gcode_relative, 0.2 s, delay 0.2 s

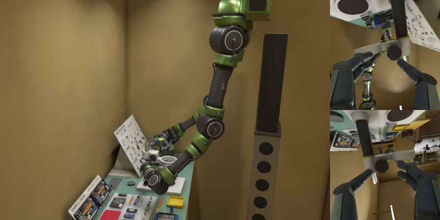R 459 -4 948, -27 95 -13, -96 -27 4, 54, tips 0 -36 145, 12 35 146, -12 35 146. L 413 173 951, 13 -99 -9, 94 9 33, 55, tips 0 37 145, 12 -35 146, -12 -35 146. Base. Camera -105 1579 1591, 31 -92 -23, -95 -32 3

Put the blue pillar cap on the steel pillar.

T1 G91 G1 X-6.4 Y-22.5 Z-5.5 A-6.2 B-10.3 C9.5 S55.2
T2 G91 G1 X-30.3 Y-22.9 Z-3.6 A7.5 B-12.3 C-3.4 S55.2
